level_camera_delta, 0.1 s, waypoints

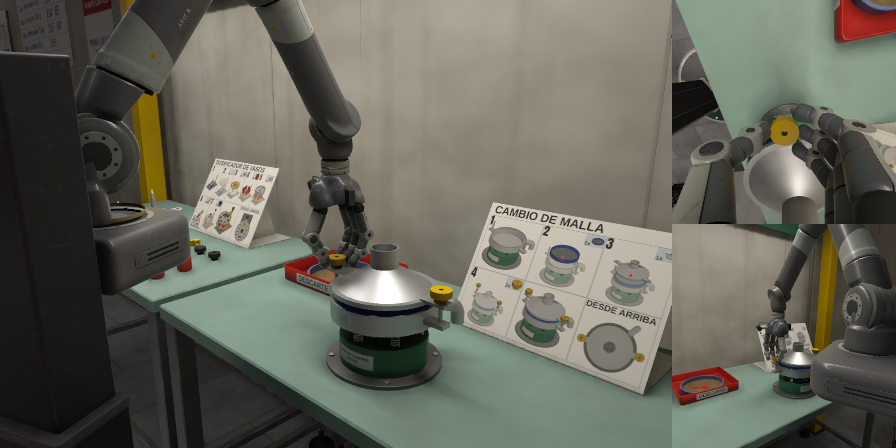R -5 349 1075, 0 100 0, 86 0 51, 33, tips 0 -28 176, 30 23 177, 0 28 178, -30 23 177. Base. Camera 542, 0 25 97, 100 2 0

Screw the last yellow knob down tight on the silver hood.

R501501501499609500486t500505499i500501500m500495499r500501500 B500500500
